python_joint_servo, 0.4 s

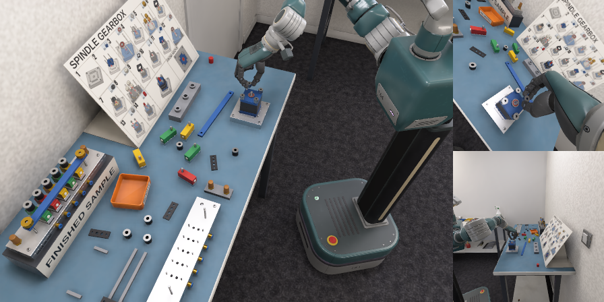R joints 131 54 -119 126 -104 72 -100, 490 -154 137, -1 1 -100, 99 -12 -2, 8, tips 15 35 124, 23 59 125, 6 59 125, -10 42 58, -22 42 53. Torso joints 603. Base. Camera 713 699 915, -11 -60 -79, -99 17 0
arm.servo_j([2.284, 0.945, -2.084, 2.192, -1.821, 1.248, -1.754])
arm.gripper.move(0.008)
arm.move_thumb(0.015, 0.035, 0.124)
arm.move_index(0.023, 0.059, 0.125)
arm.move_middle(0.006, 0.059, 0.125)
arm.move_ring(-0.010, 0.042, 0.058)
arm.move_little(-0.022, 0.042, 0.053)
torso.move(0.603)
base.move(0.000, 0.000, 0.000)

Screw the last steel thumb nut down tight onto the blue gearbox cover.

arm.servo_j([2.227, 1.142, -2.060, 2.131, -1.667, 1.006, -2.445])
arm.gripper.move(0.000)
arm.move_thumb(0.015, 0.040, 0.122)
arm.move_index(0.023, 0.056, 0.124)
arm.move_middle(0.006, 0.057, 0.124)
arm.move_ring(-0.010, 0.041, 0.059)
arm.move_little(-0.021, 0.041, 0.053)
